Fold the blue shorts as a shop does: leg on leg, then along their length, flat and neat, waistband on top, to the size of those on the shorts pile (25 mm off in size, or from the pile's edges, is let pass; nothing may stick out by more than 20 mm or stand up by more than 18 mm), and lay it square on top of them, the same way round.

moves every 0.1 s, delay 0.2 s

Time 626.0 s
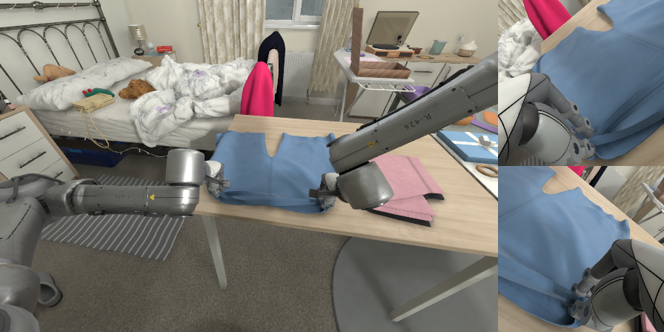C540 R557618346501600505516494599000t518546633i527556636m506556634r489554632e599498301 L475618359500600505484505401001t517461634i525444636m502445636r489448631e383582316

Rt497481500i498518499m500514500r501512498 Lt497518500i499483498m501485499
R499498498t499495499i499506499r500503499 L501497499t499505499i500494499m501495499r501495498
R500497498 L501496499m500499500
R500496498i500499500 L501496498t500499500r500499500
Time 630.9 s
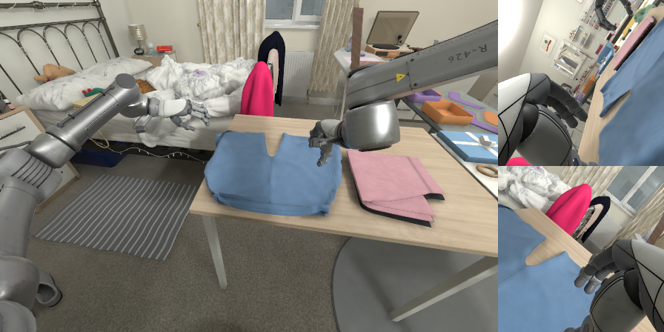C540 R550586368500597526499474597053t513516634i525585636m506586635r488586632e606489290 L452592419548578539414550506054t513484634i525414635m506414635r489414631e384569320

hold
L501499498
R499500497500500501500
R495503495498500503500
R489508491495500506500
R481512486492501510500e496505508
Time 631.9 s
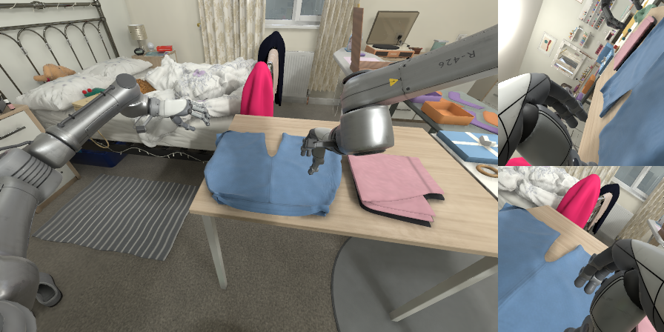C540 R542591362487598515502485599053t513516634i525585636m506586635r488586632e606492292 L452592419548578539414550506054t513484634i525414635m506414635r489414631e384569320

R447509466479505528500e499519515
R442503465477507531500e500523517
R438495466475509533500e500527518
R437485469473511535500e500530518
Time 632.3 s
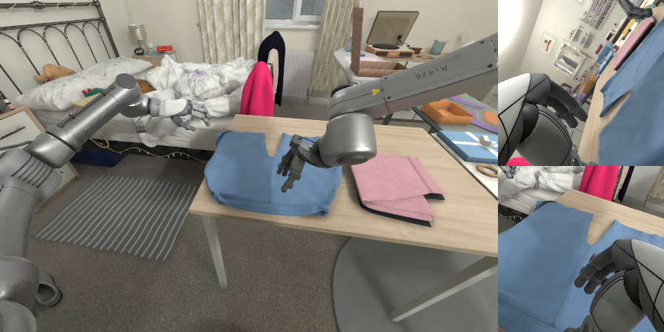C540 R522597349456590492509513599053t513516634i525585636m506586635r488586632e605498298 L452592419548578539414550506054t513484634i525414635m506414635r489414631e384569320

R438475476471514538500e502533517
R441465485469517540500e501538518
R448458496467520540500e504541517
R457453508465522539500e504543515
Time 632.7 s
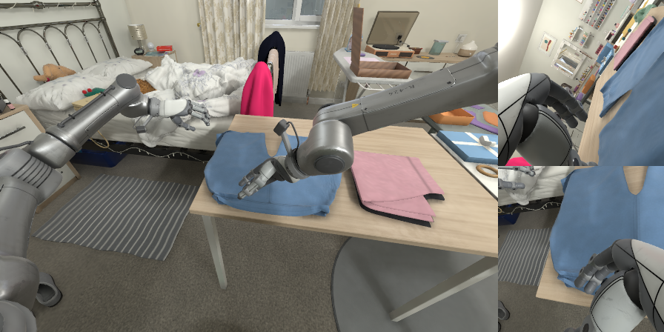C540 R497592337422558476509548587053t513516634i525585636m506586635r488586632e604508304 L452592419548578539414550506054t513484634i525414635m506414635r489414631e384569320

R469453521464525538500e505543513
R481455535463528536500e505540511
R493460543462529533500e503536509
R503467549461529530500
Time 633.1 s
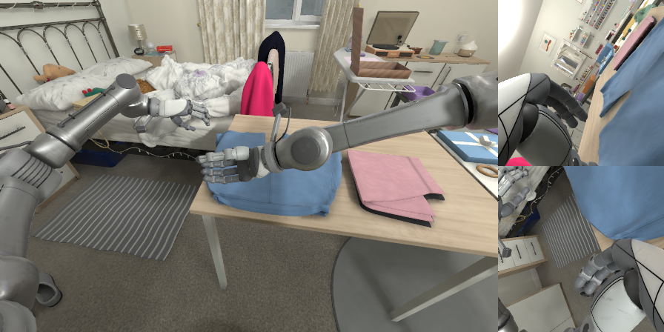C540 R474569340401491495490587547053t513516634i525585636m506586635r488586632e604521310 L452592419548578539414550506054t513484634i525414635m506414635r489414631e384569320

R512476551460528528500
R517483550459527526500e501522504
R521491547459526525500e502519503
R524500542459525523500e502515502
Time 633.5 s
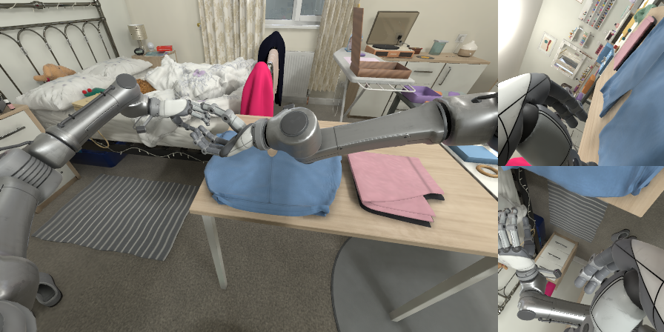C540 R474554362420464548461592504053t513516634i525585636m506586635r488586632e604530313 L452592419548578539414550506054t513484634i525414635m506414635r489414631e384569320

R526507538459525522500e500512502
R527514532458525521500e499511502
R527520525458525520500e499510502
R526525518459525518500e499510502
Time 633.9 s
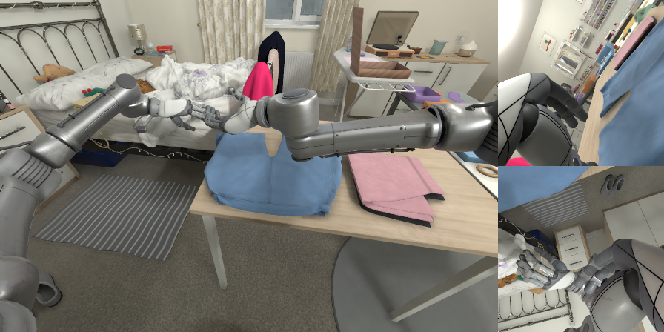C540 R484555382455485588430566475053t513516634i525585636m506586635r488586632e605536314 L452592419548578539414550506054t513484634i525414635m506414635r489414631e384569320

R525528510459525517500e498509502
R522531502459524515500e498509502
R519531494461523513500e498508502
R515529487463521511500e498508502
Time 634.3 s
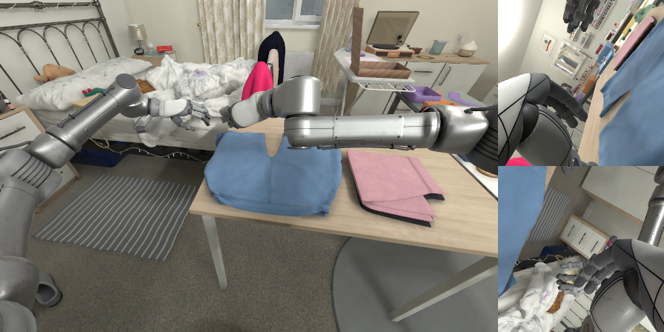C540 R496567391486534593407528476053t513516634i525585636m506586635r488586632e605539314 L452592419548578539414550506054t513484634i525414635m506414635r489414631e384569320

R512526482464519510500e497505502
R509522478466517508500e497505502
R506517475469514507500e499506501
R504514474472512506500e499506501
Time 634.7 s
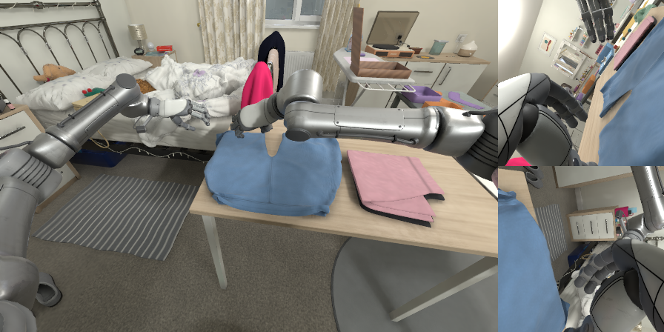C540 R503582386501578563400503498053t513516634i525585636m506586635r488586632e605543314 L452592419548578539414550506054t513484634i525414635m506414635r489414631e384569320

R503511475475510504500e497506502
R501507477478508503500
R500504479481506502500
R500502482485504502500
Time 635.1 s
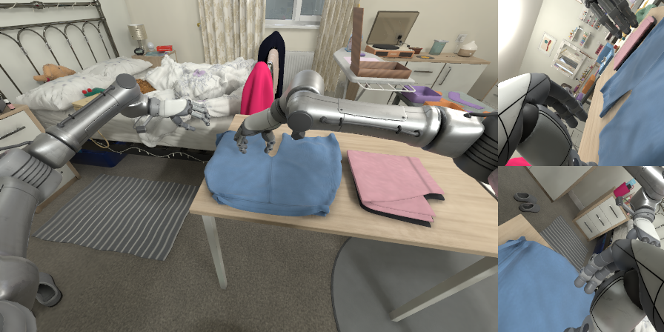C540 R505590374502597525401498516053t513516634i525585636m506586635r488586632e605545314 L452592419548578539414550506054t513484634i525414635m506414635r489414631e384569320

R500501486490503501500
R501500491493502501500
hold
R501499498
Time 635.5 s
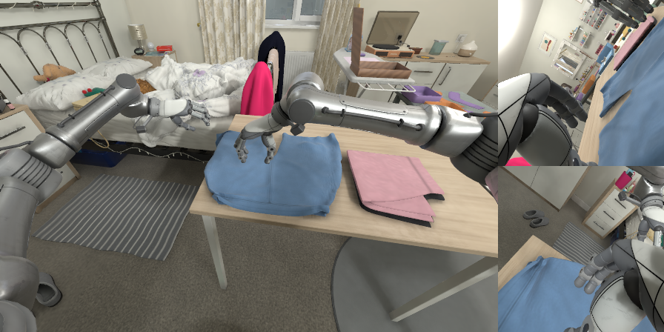C540 R505591366500600503403500523053t513516634i525585636m506586635r488586632e605545315 L452592419548578539414550506054t513484634i525414635m506414635r489414631e384569320

hold
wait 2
R499499499 L499498498
R497499498 L496498496 B501500498
R495499496500499500500 L493499494500499500500 B502501494
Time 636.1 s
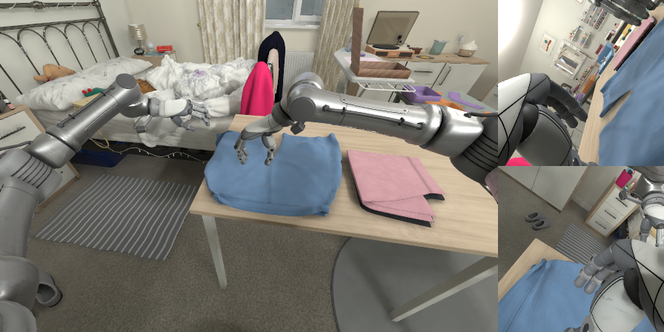C540 R505591365500600500403500524053t513516634i525585636m506586635r488586632e605546315 L452592419548578539414550506054t513484634i525414635m506414635r489414631e384569320

R492499495500498500500 L489499492500498500500 B504501491
R489499495500498500500 L485498490500498500500 B505501489
R487499494500497500500 L481499488500497500500 B506501487
R485500492500497500500 L480499485500497500500 B507502484
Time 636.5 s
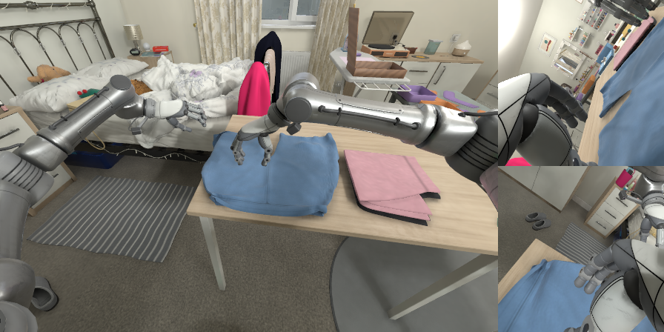C540 R502591364500600500402500522053t513516634i525585636m506586635r488586632e603546316 L448592416547578540414550504054t513484634i525414635m506414635r489414631e381569317

R482499490500496500500 L477499483500497500500e481495480 B508502481
R481499489500496500500 L474498482500496500500 B509502479
R480499488500496501500 L472499480500496500500 B509502478
R479499488501496501500 L472498478500496500500 B510502478
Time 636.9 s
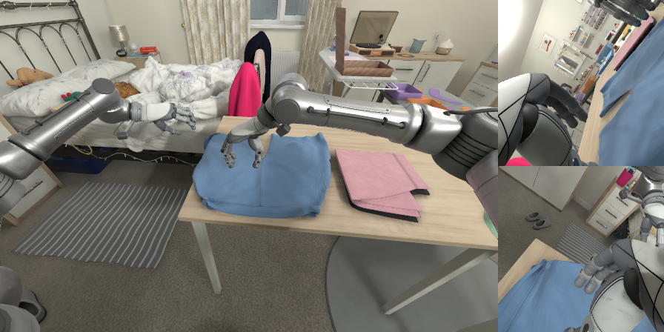C540 R495591361501600500402501517053t513516634i525585636m506586635r488586632e598546318 L439592411546578542414550500054t513484634i525414635m506414635r489414631e372568308

R478499487501495500500 L471499477500495500500 B510502477
R478499486500495500500 L471499477500495500500 B510502476
R479499486500495500500 L471499477500496500500e483488473 B510502476
R480499486500496500500 L473498476500496500500 B510502477
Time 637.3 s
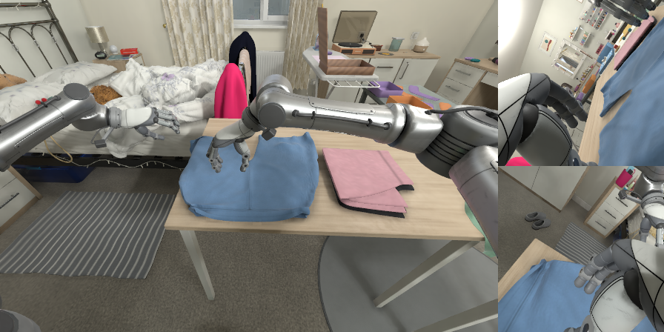C540 R487591357500600500401500512053t513516634i525585636m506586635r488586632e593546320 L428591403543578545414550495054t513484634i525414635m506414635r489414631e364565297

R480499486500496500500 L474498476499496500500 B510502478
R481499487500496501500 L475499477499496500500 B510502479
R483499487500496501500 L477499478500496500500 B509502480
R485499488500496500500 L480499480500497500500 B508502482
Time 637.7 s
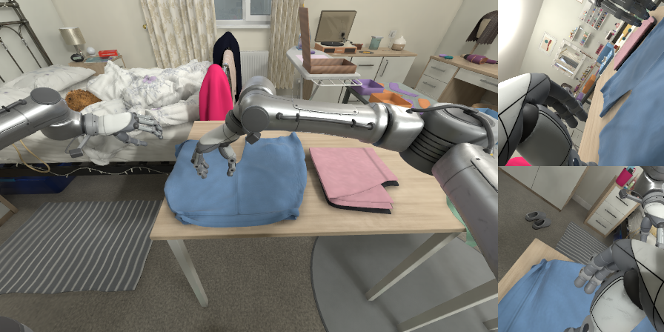C540 R477591350501600500400501504053t513516634i525585636m506586635r488586632e585546322 L415591392539578548414550488054t513484634i525414635m506414635r489414631e356558283

R487499489500496500500 L483499482500497500500 B507501484
R489499490 L486499484 B506501486
R492499492500498500500 L489499487500498500500e497490490 B504501489
R495499494 L492498490 B503501492
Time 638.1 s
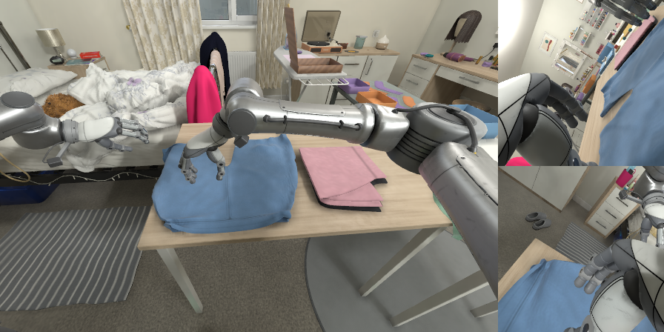C540 R471591347500600500400500499053t513516634i525585636m506586635r488586632e581546324 L407591386537578550415550484054t513484634i525414635m506414635r489414631e353552274

R496499495 L495499493 B502500495
L498500496
hold
L501498498
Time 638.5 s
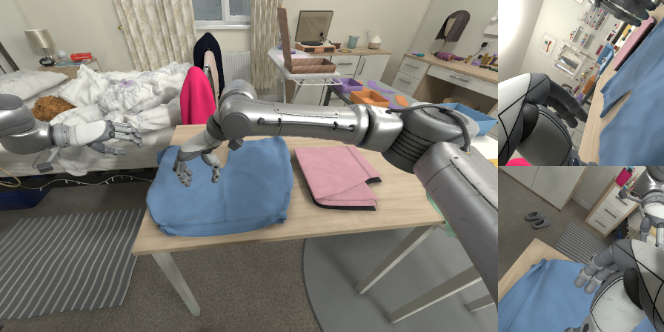C540 R468592344501600500400501498053t513516634i525585636m506586635r488586632e578546324 L403592382536578551415550483054t513484634i525414635m506414635r489414631e351549270

hold
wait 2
R495501498 L498502505500500499500e501518506
R489504496500499500500 L495506512501501498500e503533512
R481507495500498500500 L491512520501502496500e507548519
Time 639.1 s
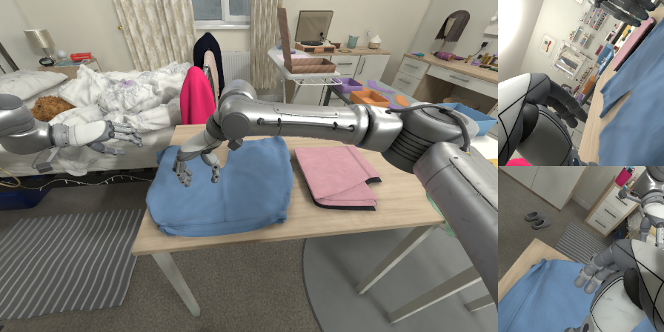C540 R468592344500600500400500498053t513516634i525585636m506586635r488586632e578546324 L403592382536578551415550483054t513484634i525414635m506414635r489414631e351549270

R477509495500498500500 L489516526501502495500e513555526
R475509494501498500500 L488517529501502495500e519552531
R474509493501497501500 L489517529501502495500e523541536
R474509493500497501500 L490516528501502495500
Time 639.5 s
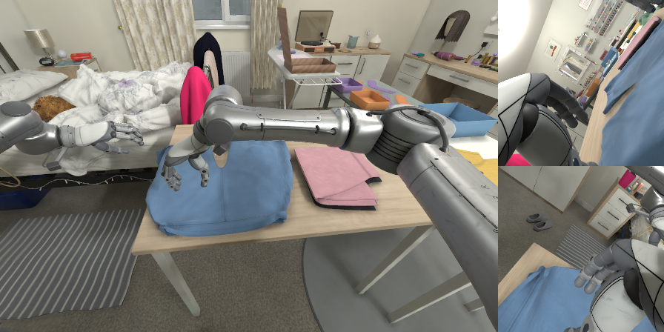C540 R461594343501600499400501495053t513516634i525585636m506586635r488586632e571548325 L399596390542576551418555485054t513484634i525414635m506414635r489414631e354566277

R474510494500498501500 L489516528501502495500
R474509494501498501500 L488516529501501495500
R475509493501498500500 L489516528501501495500
R480507494500498500500 L491513523501501497500
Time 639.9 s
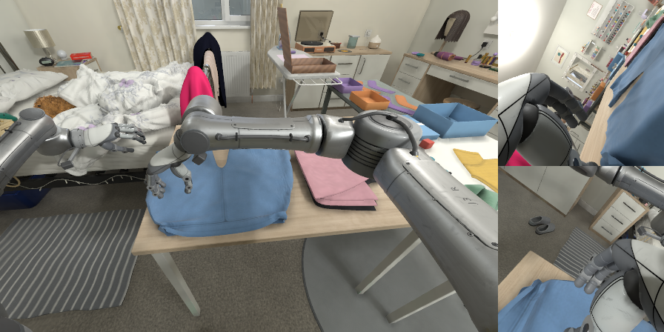C540 R448599340500600500400500491053t513516634i525585636m506586635r488586632e560550326 L394605404551571550423563490054t513484634i525414635m506414635r489414631e364579292

R486505496 L495509516500501498500
R494502497501499501500 L498503507
hold
hold
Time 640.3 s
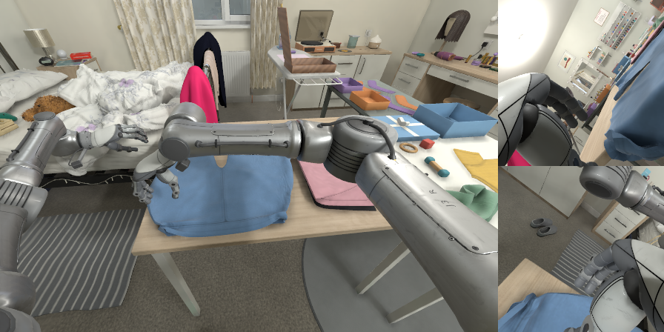C540 R440603338500600499401500489053t513516634i525585636m506586635r488586632e552552325 L391610413556567549427567492054t513484634i525414635m506414635r489414631e378579311

hold
hold
hold
hold
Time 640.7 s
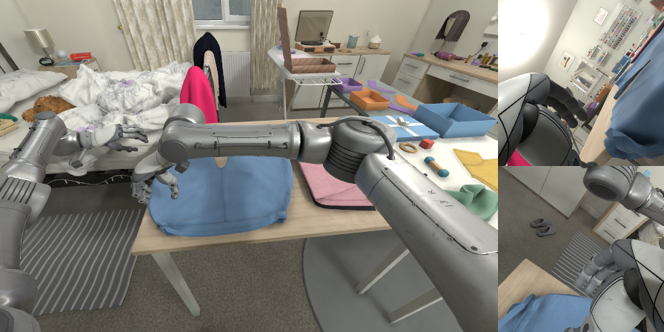C540 R440603338500600500401500488053t513516634i525585636m506586635r488586632e551553325 L391610413555568549426567491054t513484634i525414635m506414635r489414631e379578313

L502497497
hold
hold
hold
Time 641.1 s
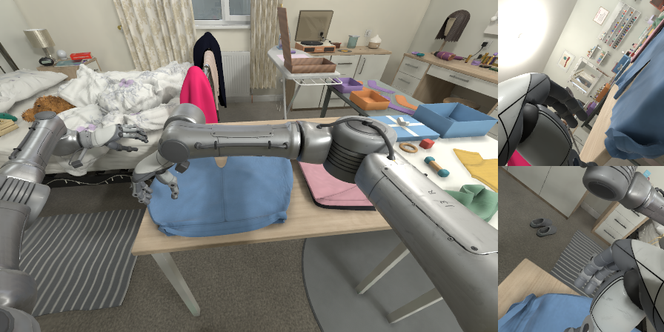C540 R440603338500600500401500488053t513516634i525585636m506586635r488586632e551553325 L391610413555568549426567491054t513484634i525414635m506414635r489414631e379578312

R499499498 L500498496 B500500499
R496499495500499500500 L495498492501499500500 B502500496
R493498491500498500500 L490498487501498500500 B504500492
R491499489500498500500 L485498483500497500500 B505501488
R488499486500497500500 L481499479500497500500 B507501485
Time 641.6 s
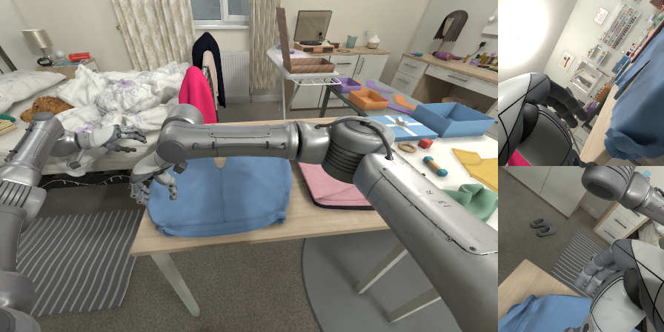C540 R439603338500600500401500488053t513516634i525585636m506586635r488586632e550553325 L389610412555567549426567491054t513484634i525414635m506414635r489414631e378579311

R485499482500496500500 L476498475500497500500e483500477 B508501482
R484499481500496500500 L474498472500496500500e480499474 B509501480
R484500480500496500500 L474498471500496500500e482500471 B509501478
R484499479500496500500 L474498469500496499500e483499472 B510500478
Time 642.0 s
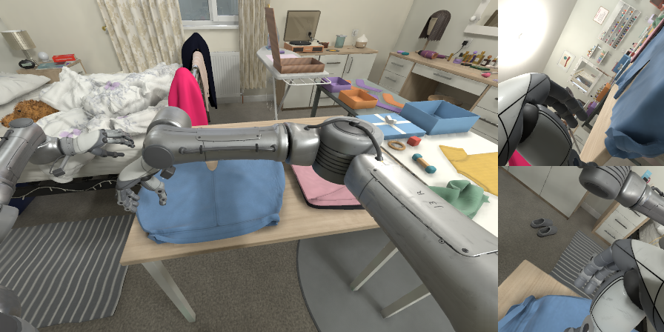C540 R433603331500600500401500483053t513516634i525585636m506586635r488586632e545553324 L380610403552568552426567487054t513484634i525414635m506414635r489414631e369581299

R484499479500496501500 L476498471500496499500 B509500479
R486499481500496501500 L478498473500496500500 B509501481
R488499482500496500500 L480499475500497500500 B508501483
R490499486500497500500 L483499479500498500500 B506501486
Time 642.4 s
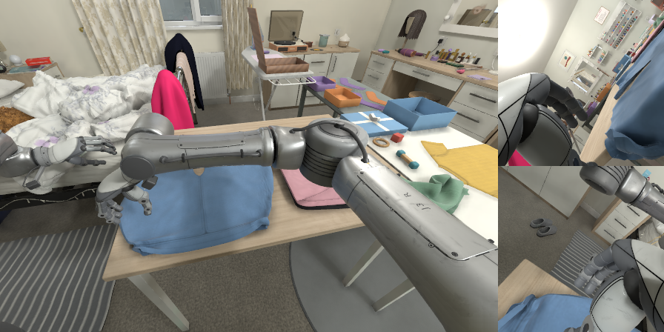C540 R426603323500600500403500477053t513516634i525585636m506586635r488586632e538553323 L369610391549567555428567482054t513484634i525414635m506414635r489414631e361580285

R493499489500498500500 L489499484500498500500 B504500489
R497498492 L494498489 B503500493
hold
hold
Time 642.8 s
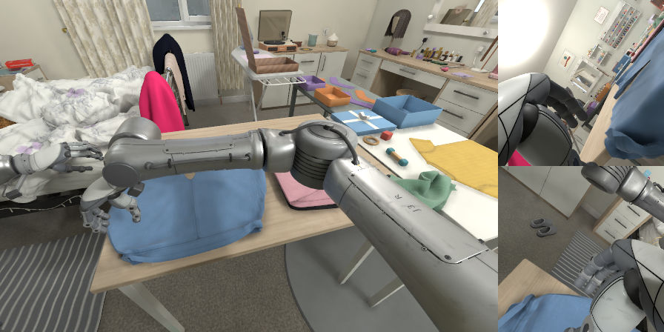C540 R422603318500600500404500473053t513516634i525585636m506586635r488586632e534553322 L362610384547568557428567479054t513484634i525414635m506414635r489414631e357579277

hold
hold
hold
R501500499 L501499499
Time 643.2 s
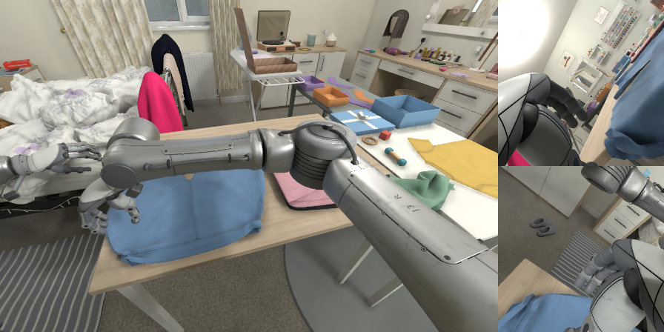C540 R422603318500600500404500473053t513516634i525585636m506586635r488586632e534553322 L362610383547568557428567480054t513484634i525414635m506414635r489414631e357579277

R498503498e495500498 L500502499501500498500
R495506496500499500500e492496498 L500507500502500495500e509515512
R492511495e488493497 L499512502502500492500e515525517
R491516495500498500500e487493496 L498518503503500489500e520527524
R492515496e486491495 L499517504504500488500e523517531
